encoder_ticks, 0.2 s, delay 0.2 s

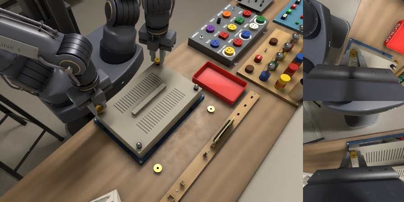R joints -16 4 11 124 -21 63 -137, 301 -137 83, 0 0 -100, 8 100 0, 24. L joints -19 5 9 124 -21 62 147, 304 132 82, 0 0 -100, 95 31 0, 22. Torso joints 404. Base. Camera 664 -270 639, -39 39 -84, 74 67 -3
1868,2097,2177,3462,1809,2762,490,24,1831,2106,2146,3457,1810,2757,3722,22,404,0,0,2048

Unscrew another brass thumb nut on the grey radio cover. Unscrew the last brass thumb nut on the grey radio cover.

1875,2097,2183,3462,1808,2762,350,39,1824,2107,2139,3457,1810,2756,3861,37,403,0,0,2048
